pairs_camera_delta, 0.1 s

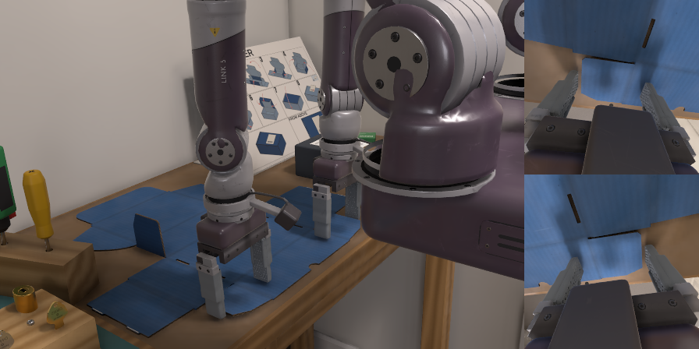R 137 83 1001, 2 95 31, 63 -26 74, 94. L -32 166 801, 8 92 37, 61 -34 71, 94. Base. Camera 1300, -5 -94 -35

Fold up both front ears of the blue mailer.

R: position x=-1 y=+4 z=-1 rotation rx=-0.1 ry=+0.0 rz=+0.2 | L: position x=+2 y=+3 z=+4 rotation rx=+0.1 ry=+0.0 rz=-0.1 | base forward=+0 left=+0 turn_left=+0.0
